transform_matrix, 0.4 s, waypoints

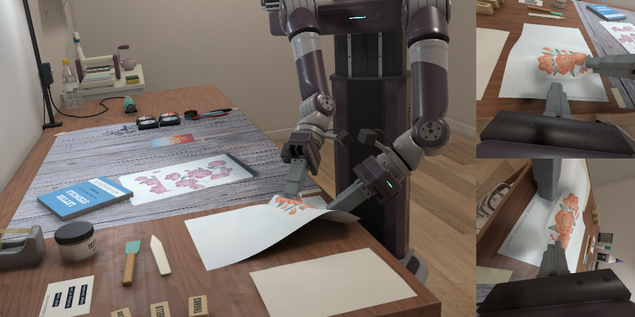R 581 83 33, 80 8 -59, 58 6 81, 2. L 600 184 19, 48 -66 -57, -81 -59 0, 0. Camera 1401 530 429, -78 -54 -32, -54 83 -10
right matrix: -0.102 0.585 0.805 0.581 0.995 0.059 0.083 0.083 0.001 0.809 -0.588 0.033; gripper: 0.002
left matrix: 0.333 -0.809 0.485 0.600 -0.461 -0.588 -0.665 0.184 0.823 -0.002 -0.568 0.019; gripper: 0.000

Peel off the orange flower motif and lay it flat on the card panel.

right matrix: -0.102 0.578 0.810 0.591 0.995 0.060 0.082 0.082 -0.002 0.814 -0.581 0.038; gripper: 0.000
left matrix: 0.351 -0.806 0.478 0.598 -0.472 -0.593 -0.653 0.183 0.809 0.004 -0.588 0.008
